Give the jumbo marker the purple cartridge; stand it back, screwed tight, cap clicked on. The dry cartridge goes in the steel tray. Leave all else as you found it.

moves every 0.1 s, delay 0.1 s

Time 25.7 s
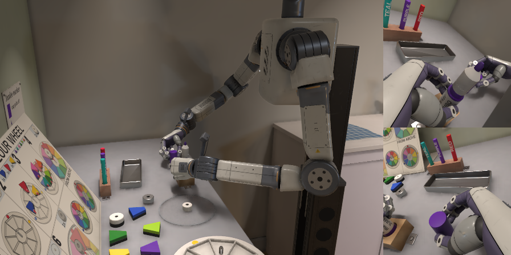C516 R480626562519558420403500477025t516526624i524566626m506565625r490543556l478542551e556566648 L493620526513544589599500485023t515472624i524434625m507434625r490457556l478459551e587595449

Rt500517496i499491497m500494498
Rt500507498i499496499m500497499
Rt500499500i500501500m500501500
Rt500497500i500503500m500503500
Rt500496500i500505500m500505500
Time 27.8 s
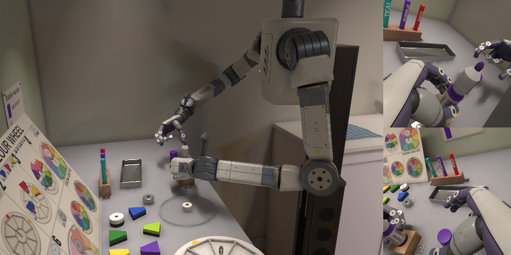C516 R479610564519558421403500477075t515502624i524592626m507592625r490540566l479540559e554554656 L493620526513544589599500485023t515472624i524434625m507434625r490457556l478459551e587595449

hold
hold
hold
Rt500499500i499502500m500497500
Rt501495500i497506500m499479493
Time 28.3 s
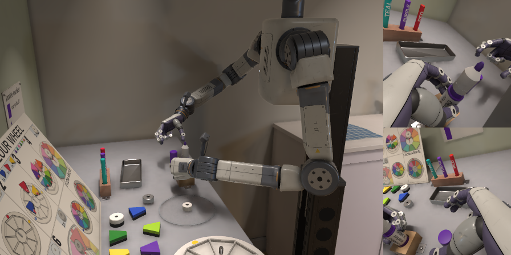C516 R479609565519558421403500477075t515502624i524592626m507592625r490540566l479539559e554553656 L493620526513544589599500485023t515472624i524434625m507434625r490457556l478459551e587595449

Rt500490500i494510499m498461477
Rt500488499i493511498m499459461
Rt500491498i494508498m501474461
hold
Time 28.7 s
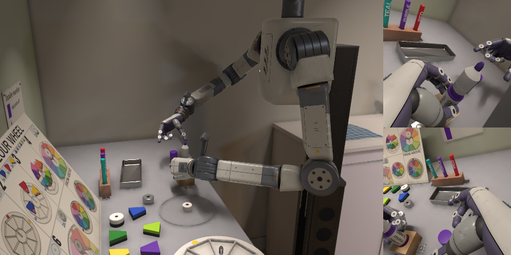C516 R479609565519558421403500477070t515491624i517604624m505548594r490540566l479539559e554553656 L493620526513544589599500485023t515472624i524434625m507434625r490457556l478459551e587595449

hold
Rm500499494
Rm500500496
Re503505498
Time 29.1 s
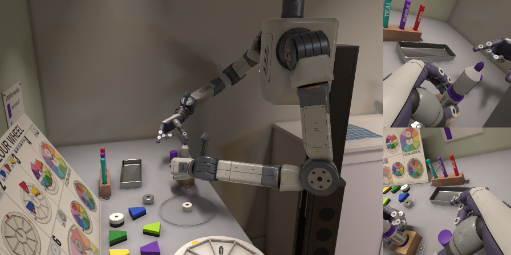C516 R479609564519558421403500477072t515488623i515606624m506543576r490540566l479539559e554553656 L493620526513544589599500485023t515472624i524434625m507434625r490457556l478459551e587595449

Re506509497
Re508512495
Re509513494
R500499500t500515502i500491502e508510496
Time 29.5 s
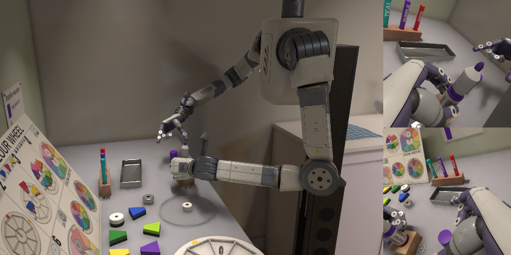C516 R479609564519558421403500477072t515488623i515606624m506543575r490540566l479539559e556556655 L493620526513544589599500485023t515472624i524434625m507434625r490457556l478459551e587595449

R500497498502502499500t500518502i500488502e503502500
R501495496504504498500t500516501i500488501 Lt506459480
R502491494506506498500t500511500i500488500
R504489492507507498500t500512500i500489500
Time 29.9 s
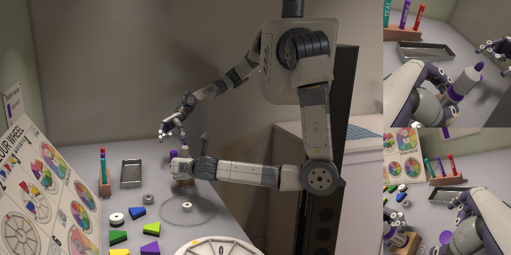C516 R480608564517560422402503480048t515505625i515593626m506543575r490540566l479539559e558557655 L493620526513544589599500485023t516472624i524434625m507434625r490457556l478459551e587595449

R505486491507508498500t500514500i500488500e492483507
R506485490508509497500i500489500e498496502
R505484489510511496500t500502500i500490500e502509496
R504482488512513496500t500501500i500495500
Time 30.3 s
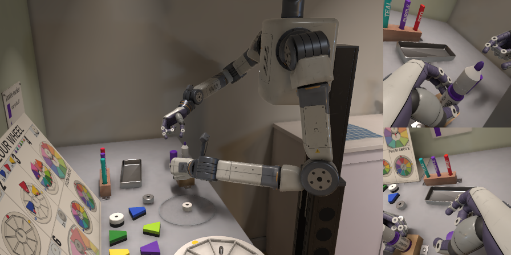C516 R482602560511568428401508492027t515519625i515578626m506543575r490540566l479539559e555551658 L493620526513544589599500485023t516472624i524434625m507434625r490457556l478459551e587595449

R503481487512514496500
R504482486512514496500t501508499i501493499m500500498r500500499l500501499
R505484484513514496500t500502499i500496499m501500500r499500500l500501500
R506485483513514496500t501509498i501490498m500500498r500500498l500500499
